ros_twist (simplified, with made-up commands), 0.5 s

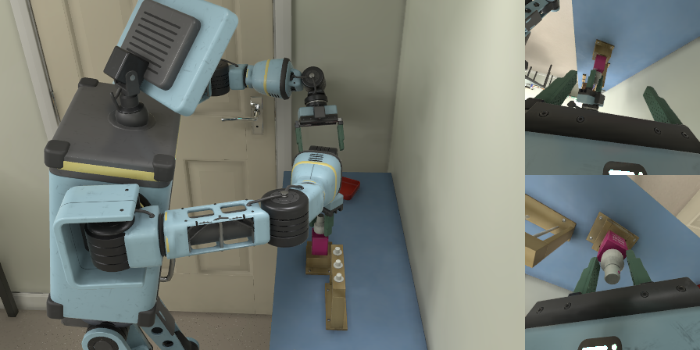R 470 81 973, 0 0 -100, -60 80 0, 45. L 504 324 1072, 3 -71 -71, 100 3 0, 110. Base. Camera 278 -1108 1931, 3 83 -55, 100 -5 -3

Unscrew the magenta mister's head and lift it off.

right_twist: {linear: {x: 0.000, y: 0.000, z: 0.000}, angular: {x: 0.00, y: 0.00, z: -1.99}}
right_gripper: {position: 0.045}
left_twist: {linear: {x: 0.000, y: 0.000, z: 0.000}, angular: {x: 0.00, y: 0.00, z: 0.00}}
left_gripper: {position: 0.110}
cmd_vel: {linear: {x: 0.000, y: 0.000}, angular: {z: 0.000}}
